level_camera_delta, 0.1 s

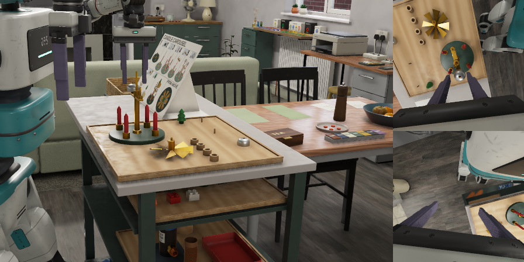R -269 234 1069, 0 100 0, 4 0 100, 128. L -189 307 1547, 0 100 0, -97 0 -25, 51. Camera 1357, 1 29 96, 100 -3 0

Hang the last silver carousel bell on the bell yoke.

R500500500 L530481501499494500500
